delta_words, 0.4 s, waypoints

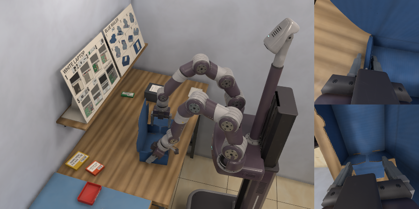R 77 1291 1425, -1 100 0, -99 -1 14, 90. L 16 1341 1198, -51 85 7, 17 3 98, 32. Base. Camera 2174, 3 62 78, 100 -4 0

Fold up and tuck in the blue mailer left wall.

R right 1 down 9 away 1 tipright 1 open 1 L down 3 near 4 tipnear 2 close 25 B500500500
